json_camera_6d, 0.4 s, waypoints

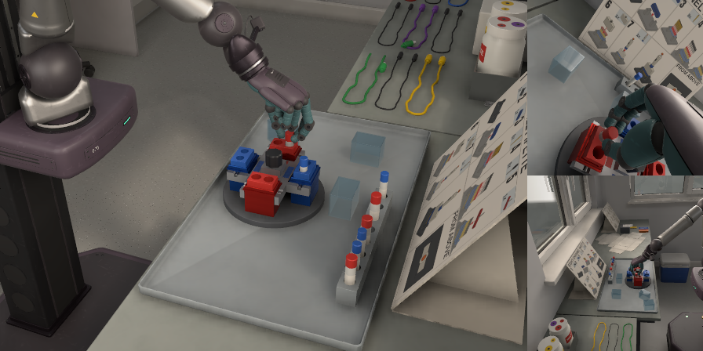R 47 -79 1264, 5 82 57, 94 17 -31, 13, tips 15 32 124, 24 61 125, 6 60 125, -10 43 56, -22 42 51. Base. Camera 778, -1 -82 -58
{"arm": {"position": [0.047, -0.079, 1.264], "rotation": [0.349, -0.551, 0.758, 0.936, 0.166, -0.311], "gripper": 0.013, "thumb": [0.015, 0.032, 0.124], "index": [0.024, 0.061, 0.125], "middle": [0.006, 0.060, 0.125], "ring": [-0.010, 0.043, 0.056], "little": [-0.022, 0.042, 0.051]}, "base": [0.000, 0.000, 0.000]}

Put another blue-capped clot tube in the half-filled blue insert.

{"arm": {"position": [0.047, -0.078, 1.265], "rotation": [0.349, -0.551, 0.758, 0.936, 0.166, -0.311], "gripper": 0.043, "thumb": [0.015, 0.019, 0.124], "index": [0.024, 0.077, 0.125], "middle": [0.007, 0.076, 0.125], "ring": [-0.010, 0.041, 0.064], "little": [-0.021, 0.039, 0.057]}, "base": [0.000, 0.000, 0.000]}
